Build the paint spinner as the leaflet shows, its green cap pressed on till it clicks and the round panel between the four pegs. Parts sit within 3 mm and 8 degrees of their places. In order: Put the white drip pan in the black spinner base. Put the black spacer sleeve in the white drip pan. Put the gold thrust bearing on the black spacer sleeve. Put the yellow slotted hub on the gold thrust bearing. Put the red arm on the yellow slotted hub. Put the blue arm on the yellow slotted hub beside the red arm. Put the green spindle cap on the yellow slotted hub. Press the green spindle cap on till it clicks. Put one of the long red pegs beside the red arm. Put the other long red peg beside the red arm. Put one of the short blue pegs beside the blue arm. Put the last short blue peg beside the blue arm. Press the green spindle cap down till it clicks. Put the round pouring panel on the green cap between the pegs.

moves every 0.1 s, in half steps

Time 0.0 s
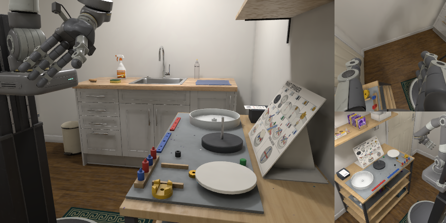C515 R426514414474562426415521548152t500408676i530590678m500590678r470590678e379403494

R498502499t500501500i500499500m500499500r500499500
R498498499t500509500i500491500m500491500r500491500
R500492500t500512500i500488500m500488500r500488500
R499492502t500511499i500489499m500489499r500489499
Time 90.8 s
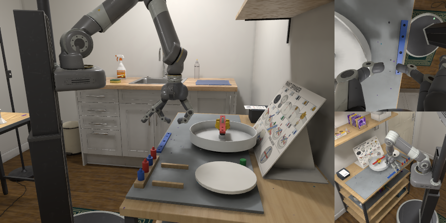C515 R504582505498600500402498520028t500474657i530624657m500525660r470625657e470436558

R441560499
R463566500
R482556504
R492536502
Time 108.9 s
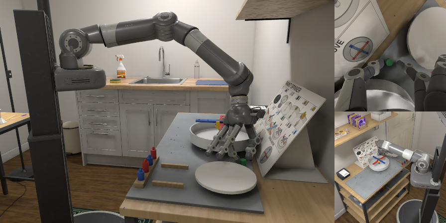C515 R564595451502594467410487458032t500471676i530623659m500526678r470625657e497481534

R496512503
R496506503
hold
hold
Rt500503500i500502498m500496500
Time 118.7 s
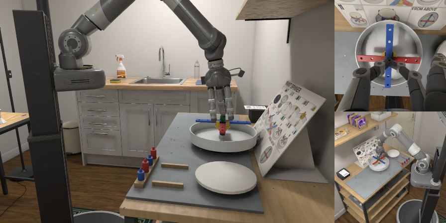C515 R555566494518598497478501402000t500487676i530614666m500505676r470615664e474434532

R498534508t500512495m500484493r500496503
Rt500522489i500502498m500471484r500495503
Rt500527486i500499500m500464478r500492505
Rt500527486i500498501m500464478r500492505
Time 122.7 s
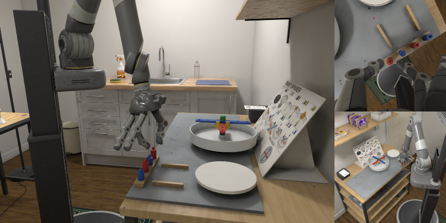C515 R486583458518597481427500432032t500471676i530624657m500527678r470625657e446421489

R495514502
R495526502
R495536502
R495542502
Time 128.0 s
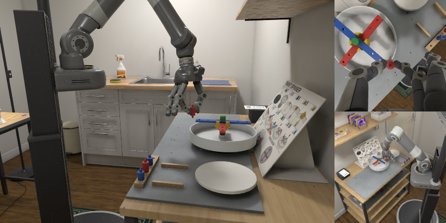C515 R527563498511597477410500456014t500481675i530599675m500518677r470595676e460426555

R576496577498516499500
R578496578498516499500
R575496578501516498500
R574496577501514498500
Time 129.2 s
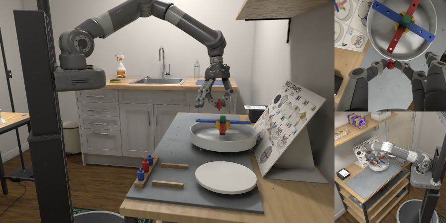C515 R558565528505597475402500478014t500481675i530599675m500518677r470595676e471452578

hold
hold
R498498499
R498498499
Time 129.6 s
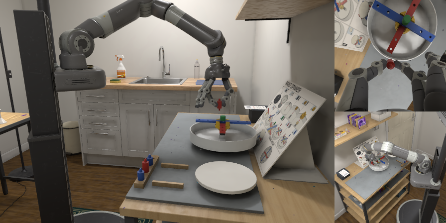C515 R559564528506597475403500478014t500481675i530599675m500518677r470595676e471451578

hold
R497500501
hold
hold
R499502490
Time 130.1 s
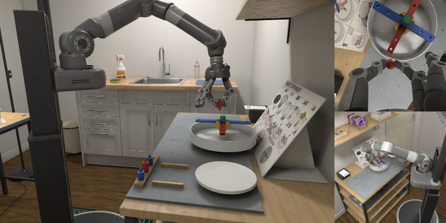C515 R559564528506597475403500478014t500481675i530599675m500518677r470595676e471451577

R503506479499500502500e524512477
R506510464498500503500e533518470
R506514456497500505500e535524469
R504514468
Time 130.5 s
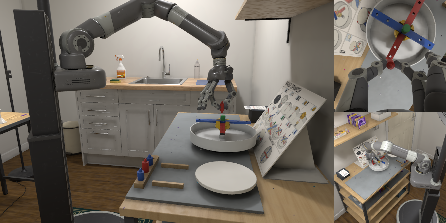C515 R560566521503596474403497478014t500481675i530599675m500518677r470595676e475454573

R500512484
R497506498498500499500
R496502503
R497504501
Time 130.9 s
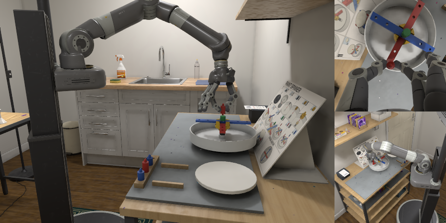C515 R561568519503596473403496478014t500481675i530599675m500518677r470595676e476455572

R498508499
R496510503498500499500
R497508505496500500500
R497508505495500502500
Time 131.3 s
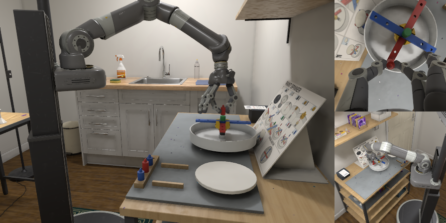C515 R561570519502596472403496478014t500481675i530599675m500518677r470595676e477456573

R497508505
R496504503497500501500
R497502501
hold
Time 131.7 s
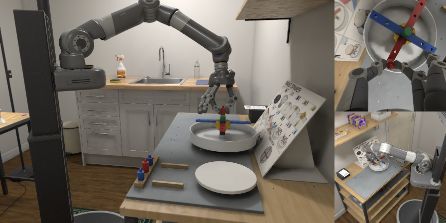C515 R561570519502595470403495478014t500481675i530599675m500518677r470595676e477458575

hold
R497508501498500499500
R496512503496500500500
R496516503493500501500
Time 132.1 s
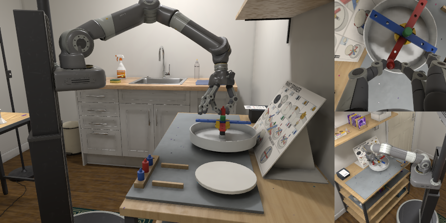C515 R561571519502595468403494478014t500481675i530599675m500518677r470595676e477459576

R496520503493500501500
R496524503495500502500
R496526503494500503500
R498524503494500503500
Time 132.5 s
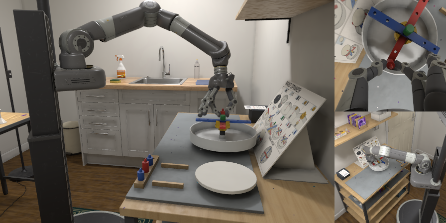C515 R561575519500593463403492478014t500481675i530599675m500518677r470595676e477464578

R498516503495500502500
R496514503
hold
R497514501500500500500
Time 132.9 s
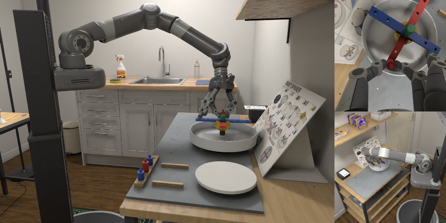C515 R561575520500592461403491478014t500481675i530599675m500518677r470595676e478466579

hold
hold
R496508500504500500500
R497502498508500498500
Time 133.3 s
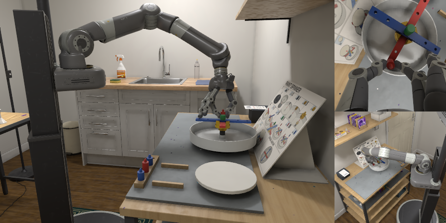C515 R561575520500592461403491478014t500481675i530599675m500518677r470595676e477466579

R496492495514500496500
R494482494518500496500
R494480494518500496500
R496486495513500498500t500515494i500499500m500475489
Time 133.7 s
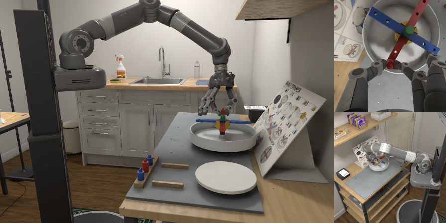C515 R561572519503596472403496477014t500481675i530599675m500518677r470595676e477458573

R497494498505500498500t500505498m500491497
R497498501t500499500i500501500m500501500
Rt500498500i500501500m500502500
Rt500497500m500503500
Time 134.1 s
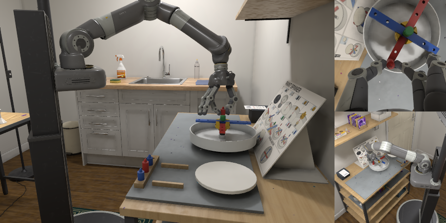C515 R561571519503597475403497477018t500479675i530600675m500520678r470595676e477456572

R497500501t500496500m500503500
Rt500493500i500512493m500506500r500514492
Ri500518488r500517491
Ri500518488r500517490
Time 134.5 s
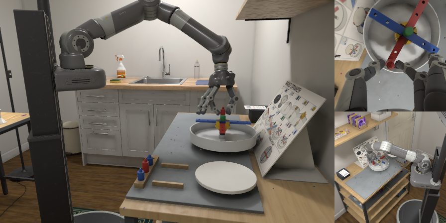C515 R561571518503597475403497477029t500473675i530609669m500525678r470606671e477456572

Ri500514489r500514490
R497498501i500509493r500513490
R497486501i500505495
R497470501i500503497r500506495
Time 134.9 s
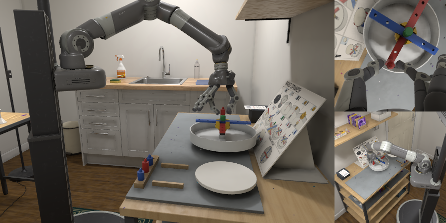C515 R561570518503597475403497477032t500471675i530623659m500527678r470622659e477455571

R492446498
R483434489500498500500
R460456464498494499500
R440488439497492498500
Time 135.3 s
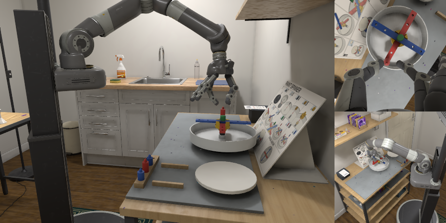C515 R557559515504597474403498475032t500471675i530624657m500527678r470624657e472447570

R430508429497490498500
R427516425497488498500
R424520426497490498500
R424520426495490497500e498470451
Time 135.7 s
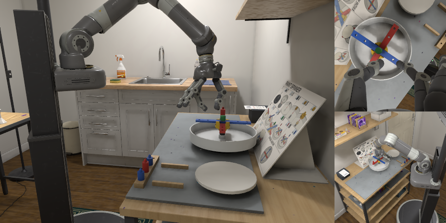C515 R543561500508596473405499468032t500471675i530624657m500527678r470624657e468437564

R424520426495490497500
R424520426497490498500
R427520425497490498500
R427520425497488498500
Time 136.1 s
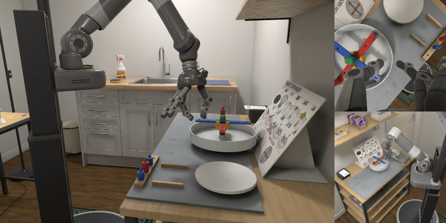C515 R525566481513595471409500459032t500471675i530624657m500527678r470624657e466429551

R424520426497488498500
R426520427497490498500
R436516437497492498500
R445514447497494498500
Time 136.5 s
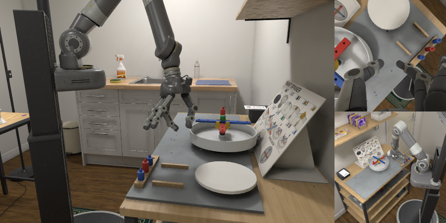C515 R512570467516594470412500452032t500471675i530624657m500527678r470624657e463423531

R448514453497494498500
R450514454498494499500
R451514452499494497500
R454512451499492497500
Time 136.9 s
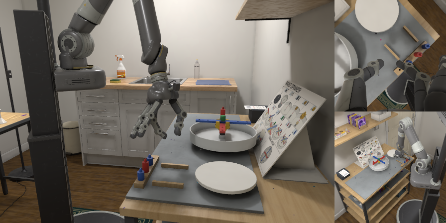C515 R500574454519593469415500447032t500471675i530624657m500527678r470624657e457420512

R451512452498492499500
R447514452497494498500e471508420
R447514450497494496500e470510422
R442516443497492496500e469514423
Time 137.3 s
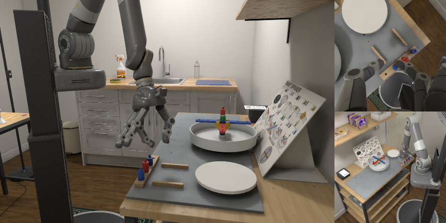C515 R489576443522592468418500442032t500471675i530624657m500527678r470624657e449420495

R440520439499492497500e467520423
R455526457499494497500e479524436
R477528480498496499500e499526456
R490520497
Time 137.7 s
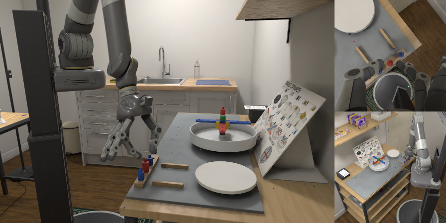C515 R480582433525591468421500438032t500471675i530624657m500527678r470624657e444424482

hold
hold
hold
R495512502
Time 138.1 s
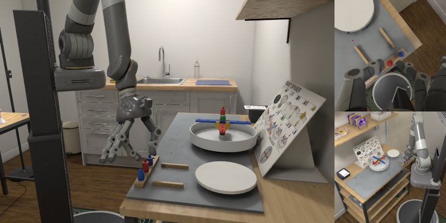C515 R480582433525591468421500438032t500471675i530624657m500527678r470624657e444425481

R495526504
R495538504500502500500
R495542502
R496534500
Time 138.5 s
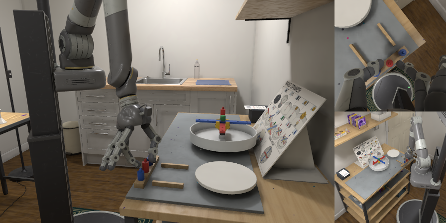C515 R480590434525592468421500439032t500471675i530624657m500527678r470624657e448430477

R497522501
hold
hold
hold
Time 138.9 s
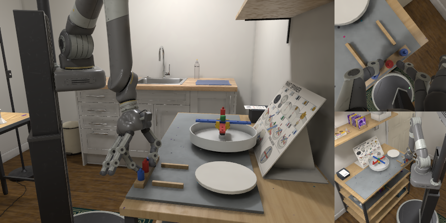C515 R480592434525591468421500439032t500471675i530624657m500527678r470624657e450432475

Rt500504500m500496500
R497502501
Rm500496500
Rt500504500m500496500
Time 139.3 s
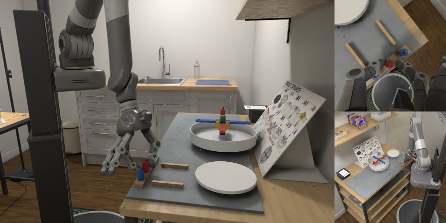C515 R480593434525591468421500439026t500474675i530624657m500523678r470624657e450432475

Rt500504500m500496500
Rm500496500
Rt500504500m500496500
Rt500499500m500496500
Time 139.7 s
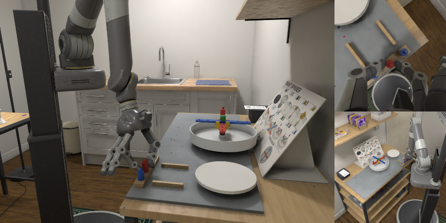C515 R480593434525591468421500439018t500477675i530624657m500519678r470624657e450432475

Rt500503499i500500501m500494498r500499501
Rt500512496i500495505m500482492r500495504
Rt500521492i500493506m500471486r500493506
Rt500522490i500491508m500469484r500492506
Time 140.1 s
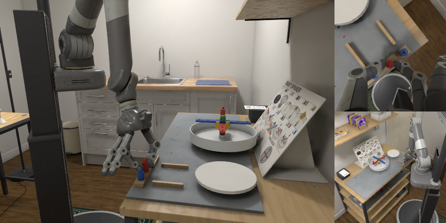C515 R480593434525591468421500439015t500479675i530621661m500517677r470620660e450432475

Rt500522490i500492507m500469484r500492506
Rt500521491i500492506m500468484r500492506
Ri500493505r500492505
Rr500492505
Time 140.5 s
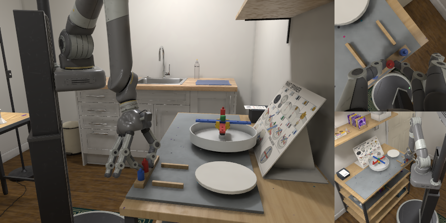C515 R480593434525591468421500439014t500479675i530609670m500517677r470611667e450432475

Ri500499500r500492505
Ri500501499r500492505
Rr500492504
Rr500491504
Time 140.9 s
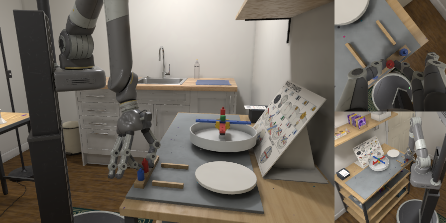C515 R480593434525591468421500439014t500479675i530603673m500517677r470601673e450432475

hold
hold
R496486503
R502472505
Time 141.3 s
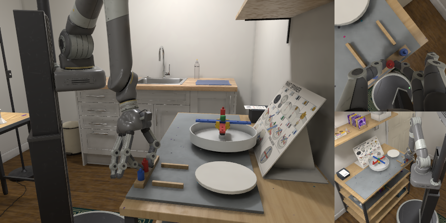C515 R480592434525591468421500439014t500479675i530603673m500517677r470595675e449431476

R523462520500498500500
R550460537
R571464549500498500500
R582470554500496500500
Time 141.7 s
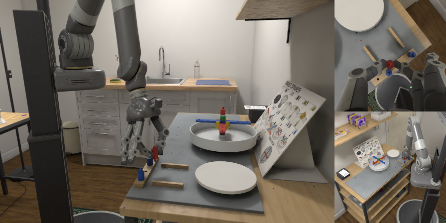C515 R490583441525591468422500438014t500479675i530603673m500517677r470595676e451425488

R584474555500496500500
R581474556500496500500
R584472555498496499500
R583472557498496499500
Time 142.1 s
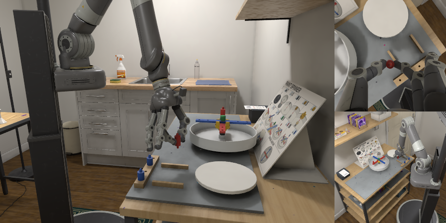C515 R509577453526591469424500436014t500479675i530603673m500517677r470595676e460424506

R583474557
R584474555500496500500
R584472555
R582472554500496500500e528520561
